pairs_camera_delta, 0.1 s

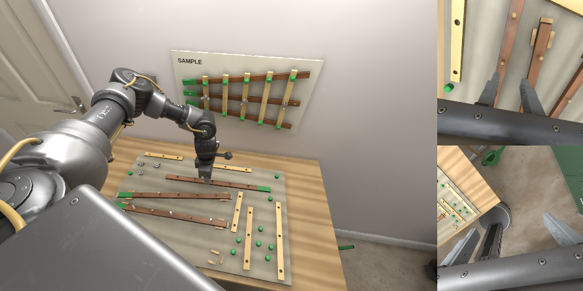R 519 119 221, 0 69 73, 84 39 -37, 110. L -46 136 832, 0 69 73, -12 72 -68, 35. Base. Head 33 47. Camera 782, 0 -69 -73

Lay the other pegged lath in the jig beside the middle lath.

R: position x=-1 y=+0 z=+0 | L: position x=+33 y=+0 z=+16 rotation rx=+0.0 ry=+1.3 rz=+0.9
